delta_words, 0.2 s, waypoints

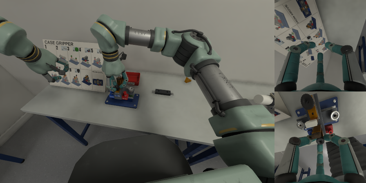R -100 337 357, 0 100 0, 57 0 -82, 23, tips 0 -20 145, 16 9 146, -18 9 146. L -368 277 390, -16 83 53, 1 54 -84, 32, tips 0 24 147, 21 -12 147, -21 -12 147. Base. Camera 496, 0 72 69, 100 0 0

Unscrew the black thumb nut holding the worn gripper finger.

R right 0 cw 11 close 1t500501500i499500500m500499500 L right 0 open 1t500500500i500500500m500500500 B500500500
